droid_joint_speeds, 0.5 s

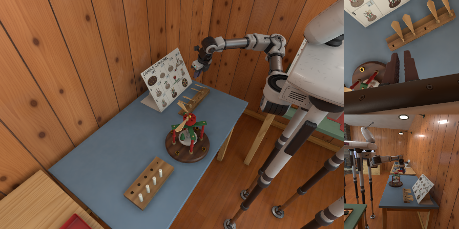R joints 73 105 -77 122 -86 86 -114, 686 -81 305, 28 -9 -96, -26 -97 1, 11. Torso joints 666. Base. Camera 236 808 990, 40 -57 -72, -82 -58 0

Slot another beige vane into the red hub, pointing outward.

[0.00, 0.00, 0.00, 0.00, 0.00, 0.00, 0.00, 0.90, 0.000, 0.014, -0.048, -0.004]
